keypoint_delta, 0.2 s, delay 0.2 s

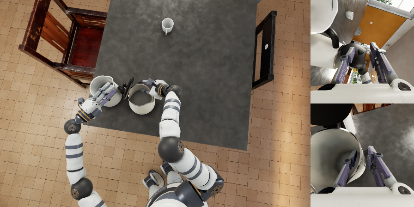R -54 957 265, -59 73 33, 49 0 87, 30. L -209 837 214, 66 12 74, -13 -95 27, 42. Camera 1878, 0 98 18, 100 0 0

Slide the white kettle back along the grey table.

R500500500516501527486500474 L500500500
